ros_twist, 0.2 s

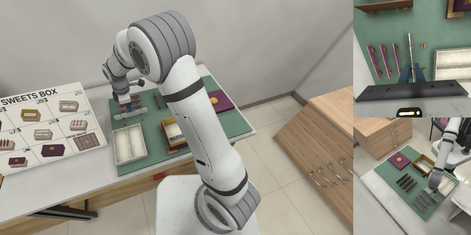R 487 366 77, 0 1 -100, -95 -31 -1, 15. Camera -3 147 651, 59 -2 -80, -3 -100 0

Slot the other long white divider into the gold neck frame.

twist: {linear: {x: 0.000, y: -0.001, z: -0.081}, angular: {x: 0.00, y: 0.00, z: 0.00}}
gripper: {position: 0.015}
